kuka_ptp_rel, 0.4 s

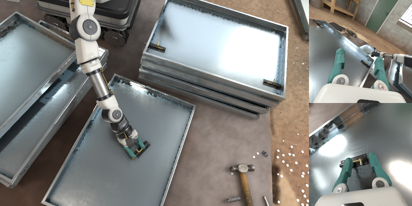R joints 80 114 56 31 -2 11 101, 395 -702 31, 63 -43 -65, -57 -82 -1, 38. L joints -54 47 -36 130 -37 -94 -143, 418 -82 345, 40 -91 -7, -89 -41 20, 72. Torso joints 17. Camera 418 -914 941, 1 44 -90, 97 20 10

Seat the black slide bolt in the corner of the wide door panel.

R: PTP_REL {A1 0.08, A2 -0.17, A3 -0.24, A4 0.24, A5 0.05, A6 0.00, A7 0.21}
R: GRIP(0.0)
